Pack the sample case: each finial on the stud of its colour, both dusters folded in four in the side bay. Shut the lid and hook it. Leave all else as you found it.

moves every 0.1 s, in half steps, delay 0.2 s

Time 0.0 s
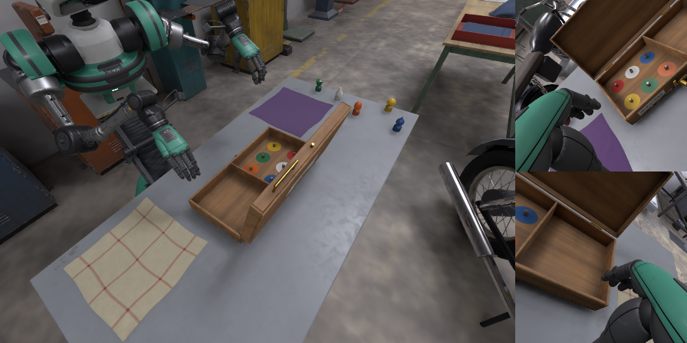C549 R432636383499600500568501427096t515488623i521606624m504606625r487607622l472604602e339625405 L482610472499600501432499574096t515512623i521394624m504394625r488393622l472396602e444614551

hold
E491499
E471496
E451493
E444492
E458494
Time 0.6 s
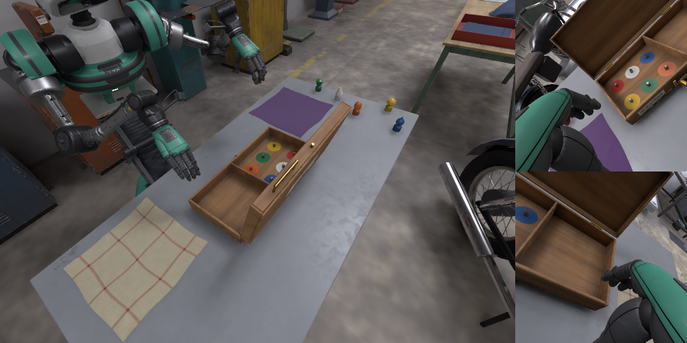C549 R432636383499600500568501426096t515488623i521606624m504606625r487607622l472604602e339625405 L482610472499600501432499574096t515512623i521394624m504394625r488393622l472396602e444614551

hold
hold
hold
hold
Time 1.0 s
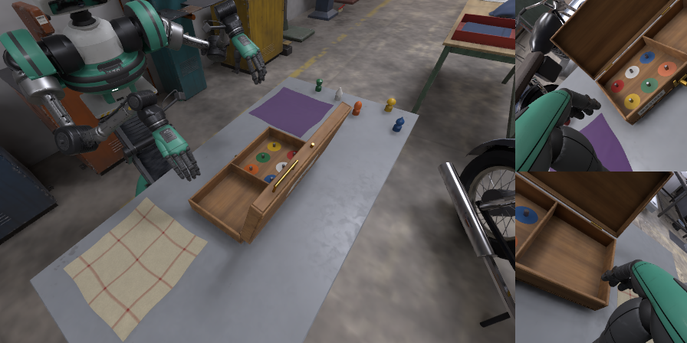C549 R432636383499600500568501426096t515488623i521606624m504606625r487607622l472604602e339625405 L482610472499600501432499574096t515512623i521394624m504394625r488393622l472396602e444614551

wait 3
Lr500502500
Li501500500m501500500r500520501l501508504
Li502500500r501552487l503537506
Li502500500m502500500r502562457l507561486
Lr502541448l506553460
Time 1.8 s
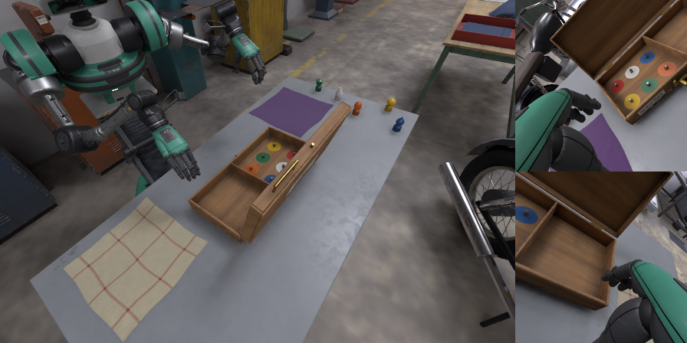C549 R432636383499600500568501426096t515488623i521606624m504606625r487607622l472604602e339625405 L482610472499600501432499574096t515512623i522394624m505394625r488407623l473401605e444614551

Lr502513462l505526456
Lr501501487l501504474
Lr500500498
Lr500500498
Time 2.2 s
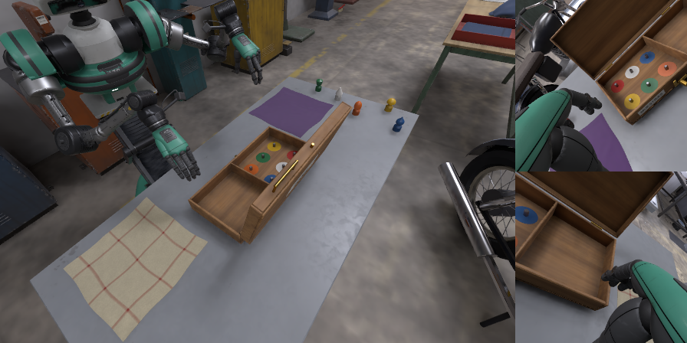C549 R432636383499600500568501426096t515488623i521606624m504606625r487607622l472604602e339625405 L482610472499600501432499574096t515512623i523394624m506394625r490460570l479462567e444614551

Rr500499500 Ll500500498
Ri501500500m501500500r500480501l501492504 Lr500500498
Ri502500500m502500500r501448487l503463506 Lr500500498l500500498
Ri502500500r502438457l507439486
Rr502459447l506448460 Ll500500499
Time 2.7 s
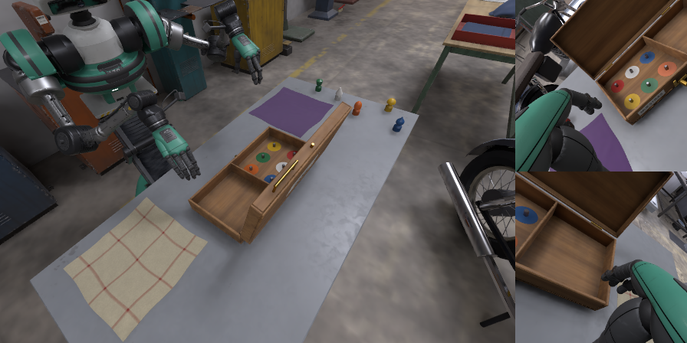C549 R432636383499600500568501426096t515488623i522605624m505606625r487593623l472599605e339625405 L482610472499600501432499574096t515512623i523394624m506394625r490460567l479462562e444614551

Rl504474456 Ll500499499
Rr501499488
Rr501500498
Rr500500498l501500498 E502500
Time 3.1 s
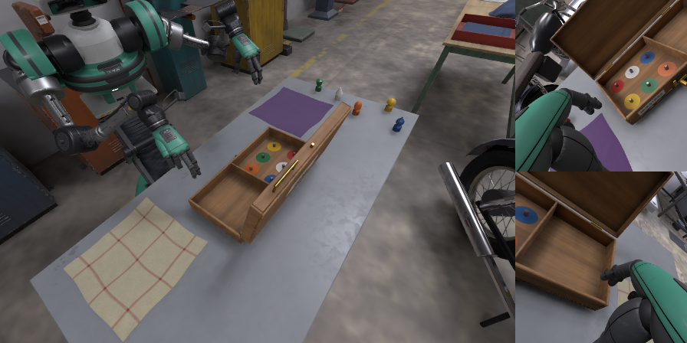C549 R432636383499600500568501426096t515488623i523606624m506606625r490540570l479538567e339625405 L482610472499600501432499574096t515512623i523394624m506394625r490460566l479461560e444614551

Rl501500498 E519500
Rr500500498 E548500
Rr500500498l500500498 E581500
E604500
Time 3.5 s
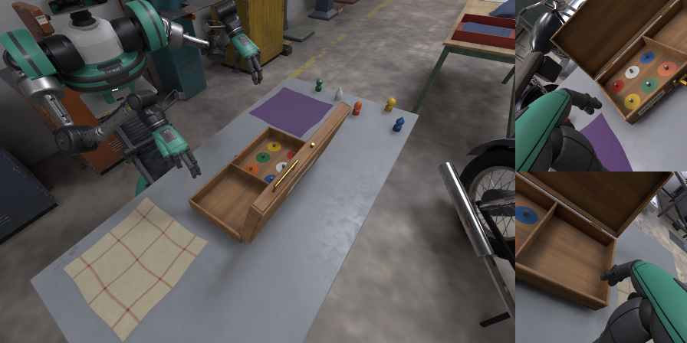C549 R432636383499600500568501426096t515488623i523606624m506606625r490540568l479538562e339625405 L482610472499600501432499574096t515512623i523394624m506394625r490460566l479461560e444614551

Rl500501499 E608500
E592500
Rl500501499 E560500
hold
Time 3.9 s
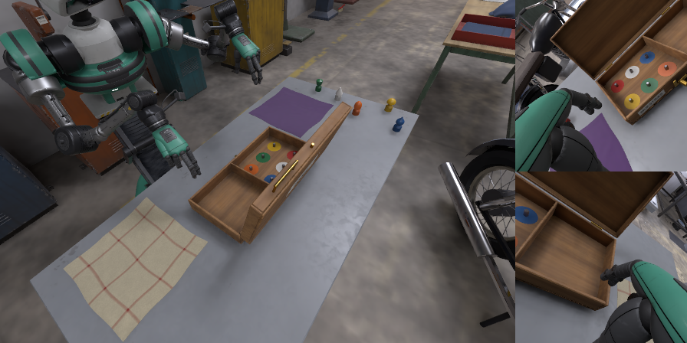C549 R432636383499600500568501426096t515488623i523606624m506606625r490540566l479539560e339625405 L482610472499600501432499574096t515512623i523394624m506394625r490460566l479461560e444614551

hold
hold
hold
hold
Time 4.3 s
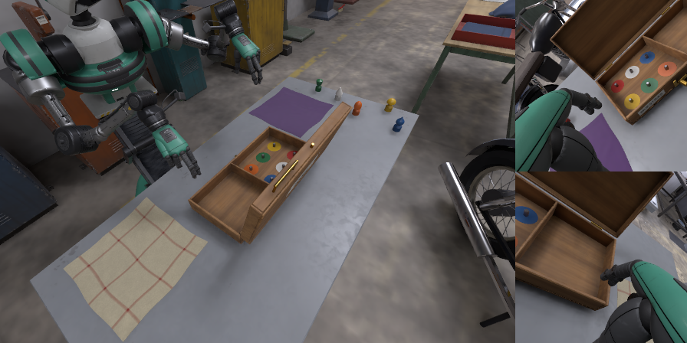C549 R432636383499600500568501426096t515488623i523606624m506606625r490540566l479539560e339625405 L482610472499600501432499574096t515512623i523394624m506394625r490460566l479461560e444614551

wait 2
B501504498
B502512493
B503521488
B505529483
B507537479
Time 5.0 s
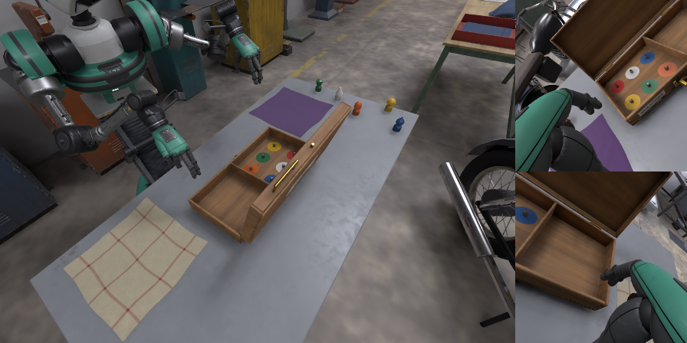C549 R432636383500600500567501426096t515488623i523606624m506606625r490540566l479539560e340625406 L482609471500600501433499574096t515512623i523394624m506394625r490460566l479461560e446614551

B508545474
B509551471
B510555468
B511559466
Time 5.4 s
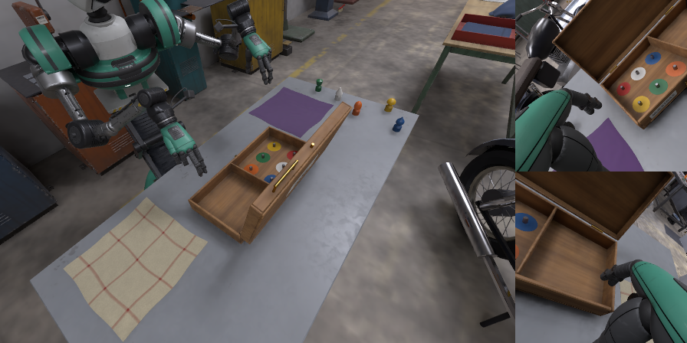C549 R438636385499600500563501422096t515488623i523606624m506606625r490540566l479539560e347625414 L493610471500600501437499578096t515512623i523394624m506394625r490460566l479461560e461614553

B512563464
B512565462
B512566462
B512565462
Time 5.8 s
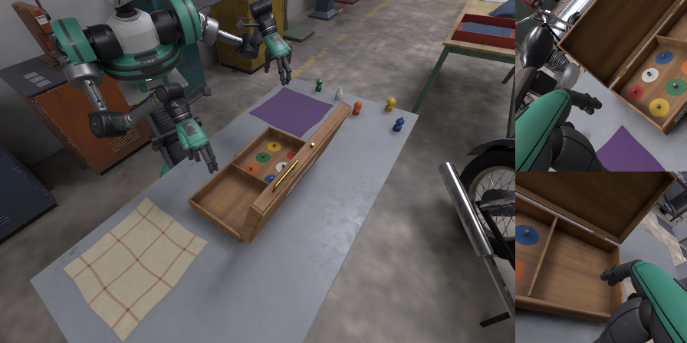C549 R448636389499600500555501416096t515488623i523606624m506606625r490540566l479539560e360625426 L511610468500600501445499584096t515512623i523394624m506394625r490460566l479461560e487614553

B512564463
B512561465
R499500498 B511557467
B510552470
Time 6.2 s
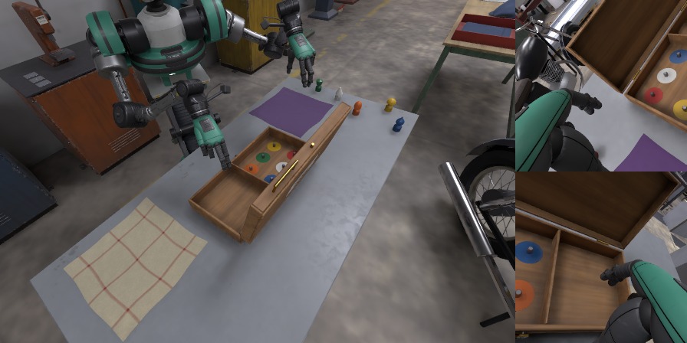C549 R460636392499600500545501411096t515488623i523606624m506606625r490540566l479539560e376625438 L531610464500600501455499589096t515512623i523394624m506394625r490460566l479461560e516614550

B508546473
B507539478
L496496501 B505531482
B504523487
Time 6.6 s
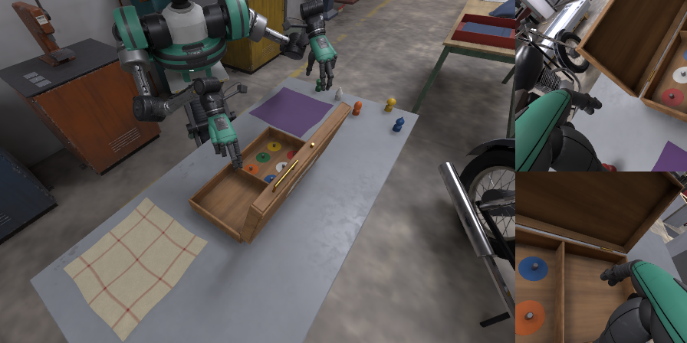C549 R470636392499600500537501407096t515488623i523606624m506606625r490540566l479539560e390625446 L547610458500600501463499593096t515512623i523394624m506394625r490460566l479461560e540614546

B502515491
hold
hold
hold
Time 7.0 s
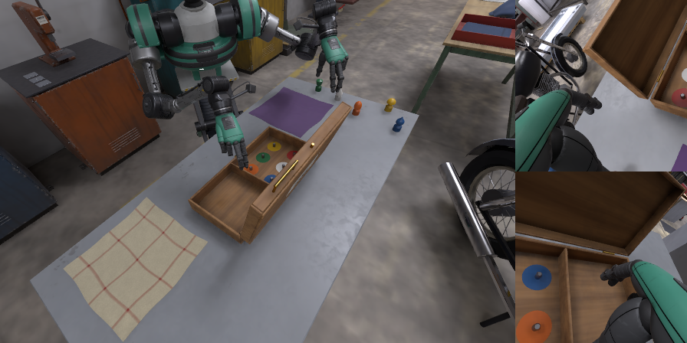C549 R474636393499600500533501406096t515488623i523606624m506606625r490540566l479539560e397624450 L554610455499600501467499594096t515512623i523394624m506394625r490460566l479461560e550614543

hold
hold
hold
R464498502499500498500t500505501i500491501m500494500e454500489 L516524508497494500500t500495501i500509501m500506500
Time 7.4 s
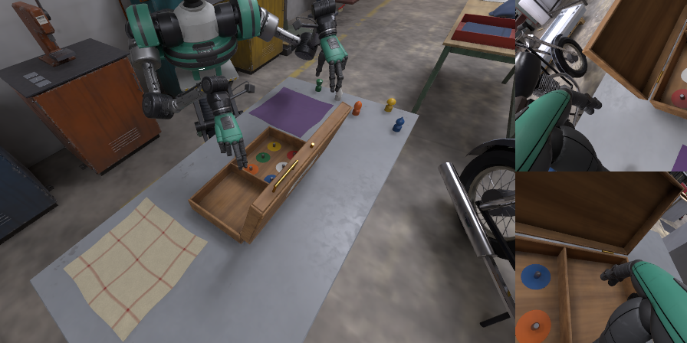C549 R473636393499600500533501406096t515488623i523606624m506606625r490540566l479539560e397624450 L554610455500600501467499594096t515512623i523394624m506394625r490460566l479461560e550614543

R422496503496500498500t500511501i500486501m500489500e418508491 L532548516496490498500t500489501i500514501m500511500
R392494503t500511501i500486500m500488500e402518503 L543566520496488498500t500489501i501514500m500512500
R385492504497500500500t500513500i501489500m500488500e402520516 L550572523495486496500t500487500i501511500m500512500
R381494505497500500500t500512500i501488500m500488500e398516521 L554578525495486496500t500488500i500512500m500512500
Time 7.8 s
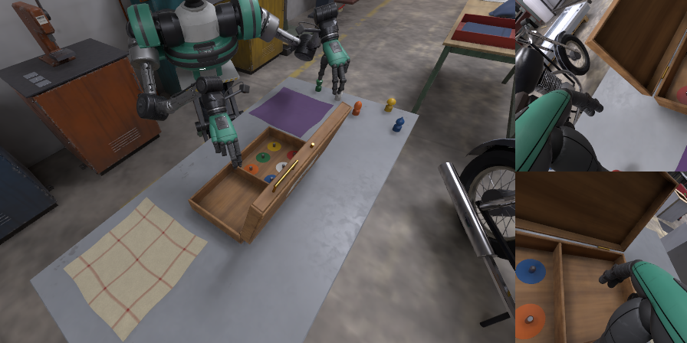C549 R467636393500600499533499406090t515493624i523596626m506600625r490540566l479539560e389625449 L557615456500600499464500593090t515507624i523404626m506400625r490460566l479461560e549617547

R381494505497500500500t500512500i500494500m500488500 L554580525495486496500t500488500i500506500m500512500
R381496505497500500500t500506500i500495500m500495500 L551576521498486497500t500494500i500505500m500505500
R381494505496500498500t500504500m501495500 L547570519498486497500t500496500m500505500
R384494505t500501500m500499500 L540560517495488496500t500499500m500501500
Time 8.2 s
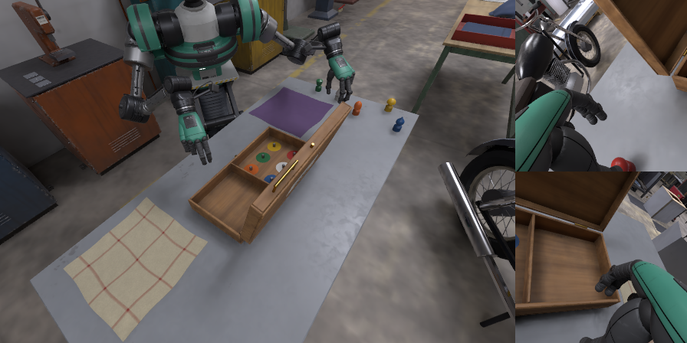C549 R443634394501600496533496406060t515509624i524582625m506585625r490540566l479539560e368629453 L568630461502600496455505589060t515491624i524418625m506415625r490460566l479461560e542626556

R390494503497500500500t500509499i499495499m500495499r500501498l500500499 L532550516495488496500t500491499i499505499m500505499r500499498l500500498
R402496503497500500500t500501500i500499500m500499500r500501500l501500500 L520528510t500499500i500501500m500501500r500499500l501500500
R421496505497500500500t500507500i500497500m500495500r500500499l500500499 L508510504t500493500i500503500m500504500r500500499l500500499
R454496502t500498500i500502500m500501500r500500501l500500501 Lt500502500i500498500m500499500r500500501l500500501
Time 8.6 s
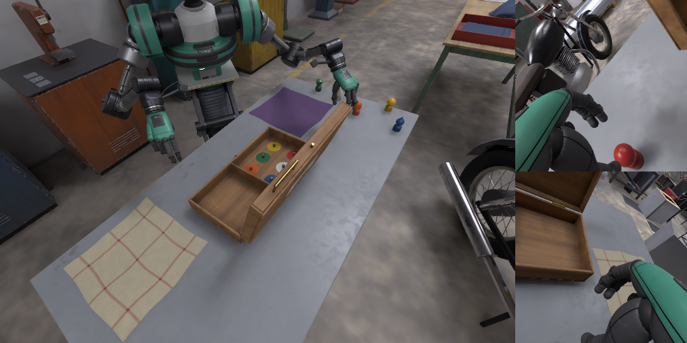C549 R419633395502600493533493406051t515514624i524579625m506580625r490540566l479539559e348628462 L577643465504600493447508584051t515486624i524421625m506420625r490460565l479461559e535631561

R483498500t500498500i500502500m500501500 Lt500502500m500499500
R499500498500500500500 Li500498500
hold
R500500500
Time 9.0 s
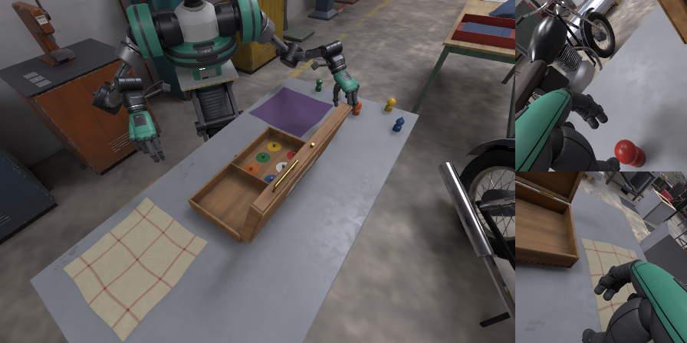C549 R408632395503600492534491406049t515516624i524579625m506579625r490540566l479539560e339626468 L578645465505600493446509584048t515484624i523421625m506421625r490460565l479461560e535631562

hold
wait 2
R498500501 L499498498
hold
hold
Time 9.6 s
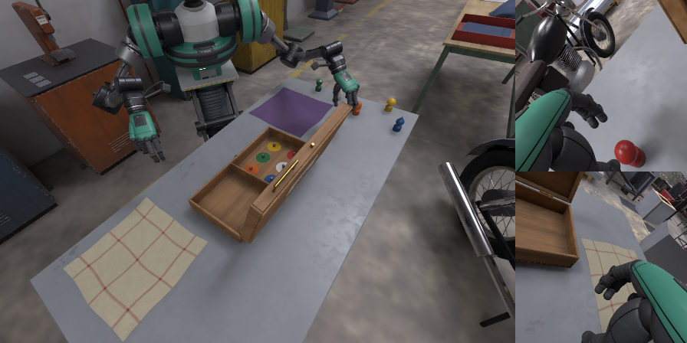C549 R408632395503600492533491406051t515514624i524580625m506580625r490540566l478539560e339626468 L578645465505600493446508584050t515486624i524420625m506420625r490460566l479461560e535631561

hold
L500532503
L500564503
L500584503
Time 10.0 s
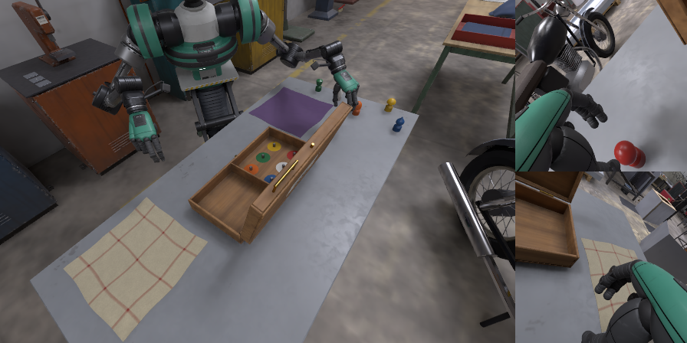C549 R408633395503600492534491406051t515514624i524580625m506580625r490540566l478539560e339626468 L578645465505600493446509584050t515486624i524420625m506420625r490460566l479461560e535631561

L500578500
L501566502
L500546500t500497500i500502500m500502500
L500524500t500495500i500505500m500505500
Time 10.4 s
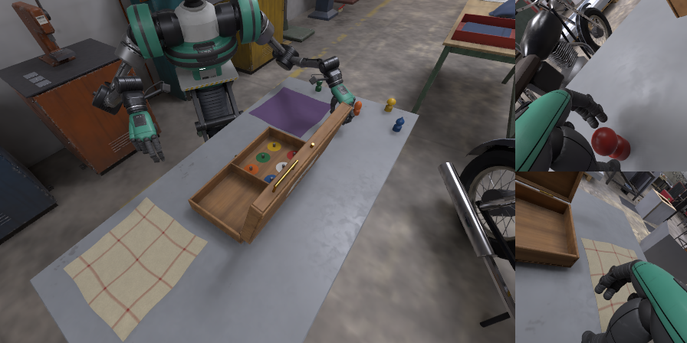C549 R408633395503600492533491406051t515514624i524580625m506580625r490540566l478539560e339626468 L578661465504600493446508584050t515486624i524420625m506420625r490460566l479461560e530635564

L500510500t500495500
Lt500496500i500504500m500505500
Lt500496500i500504500m500505500
Li500504500m500505500
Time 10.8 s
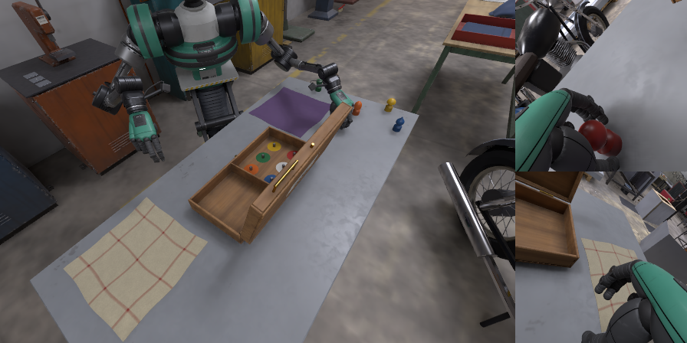C549 R408633395503600492533491406051t515514624i524580625m506580625r490540566l478539560e339626468 L578666465505600493446508584041t515481624i524425625m506425625r490460566l479461560e528636564

Lt500496500i500504500m500505500
Lt500501500i500504500m500505500
Li500504500m500505500
Li500504500m500505500
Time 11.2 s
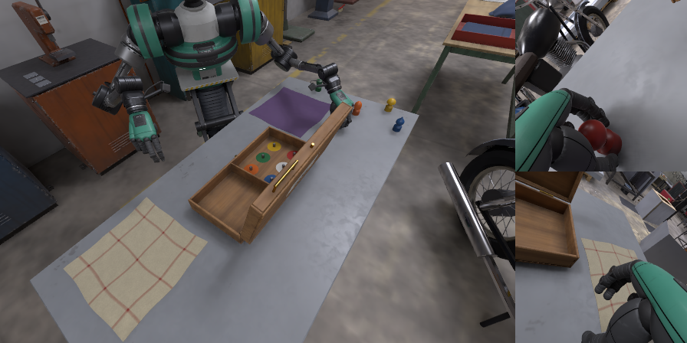C549 R408633395503600492533491406051t515514624i524580625m506580625r490540566l478539560e339626468 L578666465505600493446508584033t515478624i524430625m506431625r490460566l479461560e528636564

Li500504500m500505500
Li500504500m500505500
Li500504500m501500500
Li500504500m500499500
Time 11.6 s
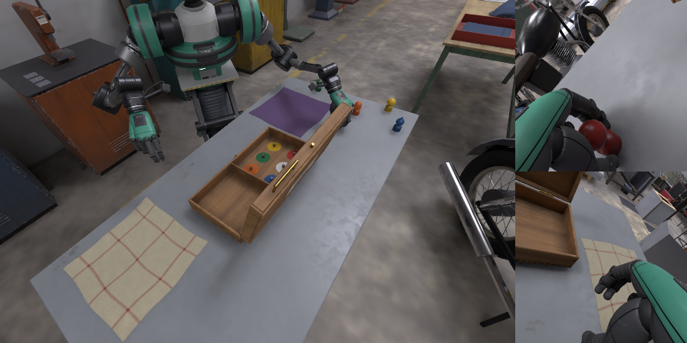C549 R408633395503600492533491406051t515514624i524580625m506580625r490540566l478539560e339626468 L578666465505600493446508584029t515480624i524435625m506437625r490460566l479461560e528636564

Li500504500
Lt500495500i500501500m500502500
Lt500490499i499502499m500505499r500500498l500500498
Lr500500497l501500497
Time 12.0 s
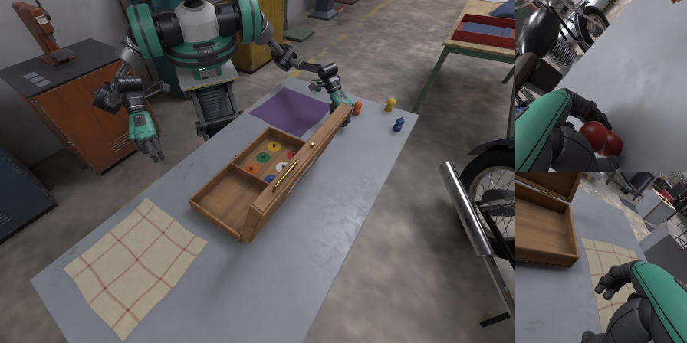C549 R408633395503600492533491406051t515514624i524580625m506580625r490540566l478539560e339626468 L578666465505600493446508584029t515481624i524438626m506436626r490460566l479461560e528636564

Lt501491498i499504498m500504498
Lt501490498i500505498m500505497r500500497l501499497
Lt501488497i499506498m500506497r500500497
Ll500500498
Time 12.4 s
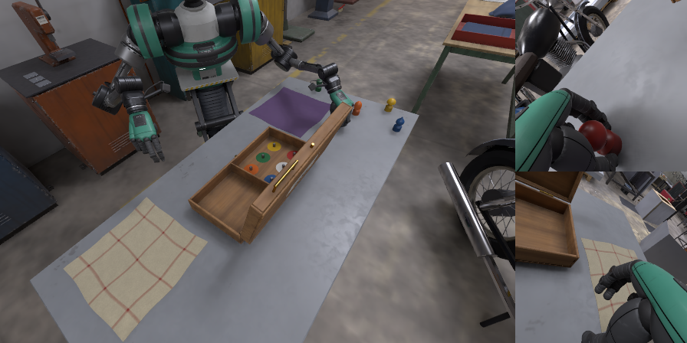C549 R408633395503600492533491406051t515514624i524580625m506580625r490540566l478539560e339626468 L578666465505600493446508584026t515478624i523437625m506438625r490460563l479461557e528636564

Lt501489498r500500497l500500498
Ll500500498
hold
Lr500499498l500499498
L498496501
L496476498
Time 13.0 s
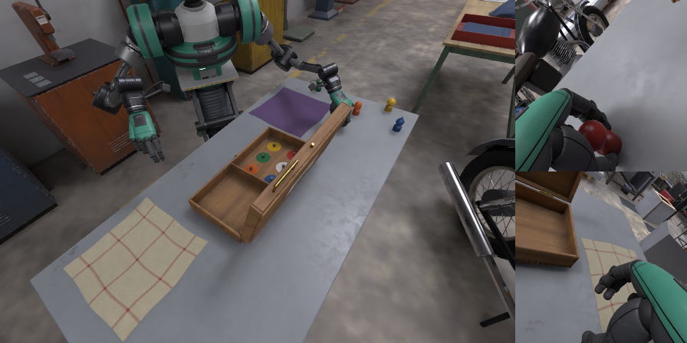C549 R408633395503600492533491406051t515514624i524580625m506580625r490540566l478539560e339626468 L578666465504600493446508584025t515478624i523437625m507438625r491460559l479460553e528636564

L491452492500502500500r499499499l500499499
L474436475499506498500t501487498
L452436459500508500500t501485497i499507498m499507497r499499499
L431444442500508500500t501484496r500498499
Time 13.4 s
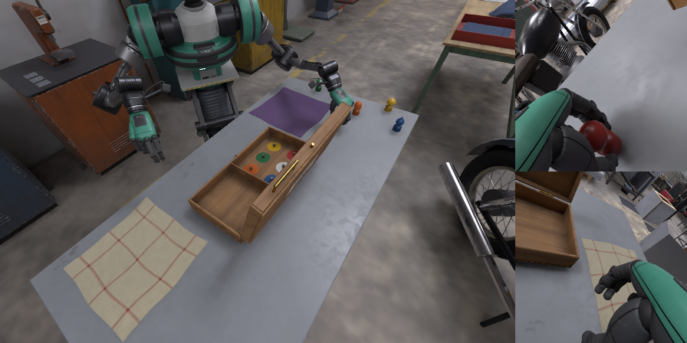C549 R408633395503600492534491406051t515514624i524580625m506580625r490540566l478539560e339626468 L577662464504600493446508584025t515478624i523438625m507438625r490459557l478459552e529636563

L422454433500508500500t501483496i499508498m499508497
L416464428500508500500
L415470427500508500500
L413478425498508501500
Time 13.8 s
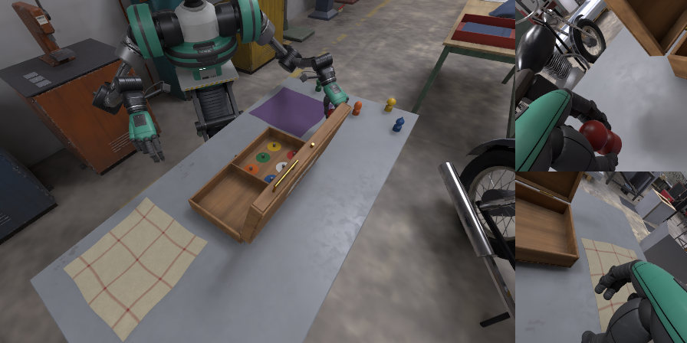C549 R408633395503600492533491406051t515514624i524580625m506580625r490540566l478539560e339626468 L564651453504600493451508587024t515477624i523437625m506438625r490457556l478458551e533635555

L413484425498508501500
L412490423498508501500
L413496425500508500500
L417506430500508500500
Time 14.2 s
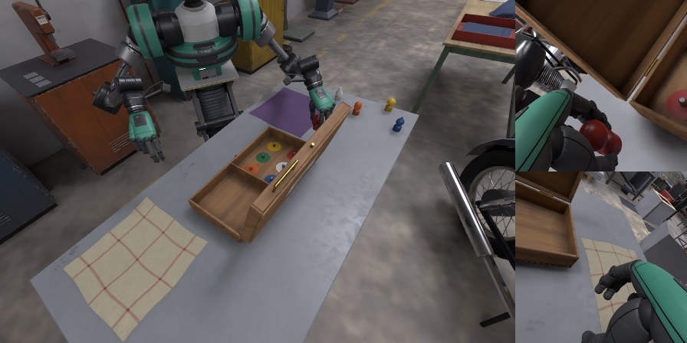C549 R408633395503600492533491406051t515514624i524580625m506580625r490540566l478539560e339626468 L547646438504600492456508589024t515477624i523437625m505438625r490457556l478458551e533636541

L426516438498508501500
L446532455498508501500
L469544476498508501500
L488550491
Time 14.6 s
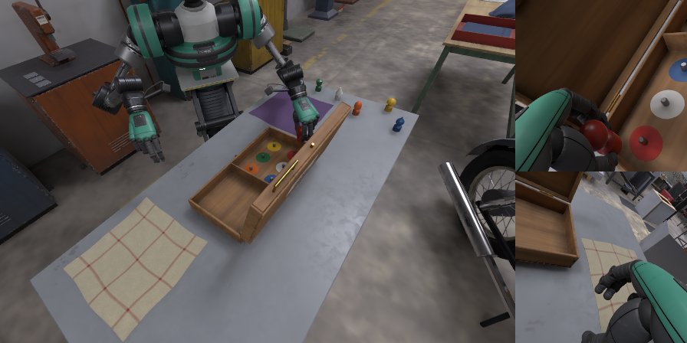C549 R408633395503600492533491406051t515514624i524580625m506580625r490540566l478539560e339626468 L530648423503600493461508592024t515477624i524437625m505439625r490457556l478458551e528637526

L497544500
L501526502
hold
hold
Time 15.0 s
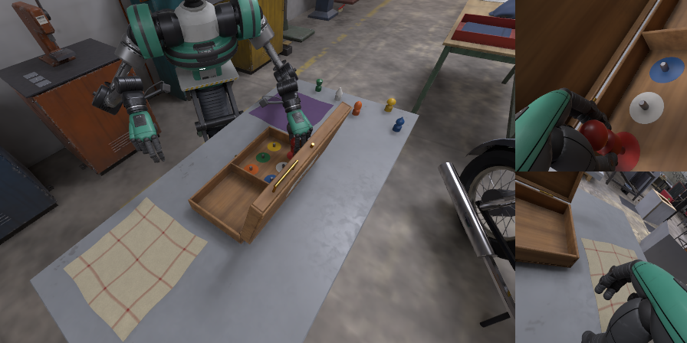C549 R408633395503600492534491406051t515514624i524580625m506580625r490540566l478539560e339626468 L526658419503600492464508593024t515477624i524438625m505439625r490457556l478458551e525640526

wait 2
L498498501
L498500501
L497504502
L498504501
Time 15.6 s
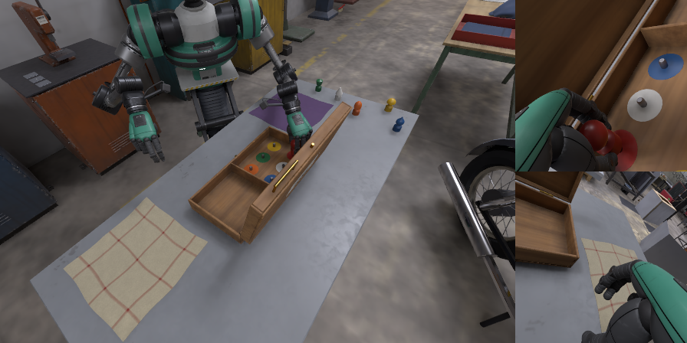C549 R408633395503600492533491406051t515514624i524580625m506580625r490540566l478539560e339626468 L526659419503600492464509593024t515477624i524438625m505439625r490457556l478458551e525640527

L503504500
L503504500
L501508502
L500510500i499509497m501506498
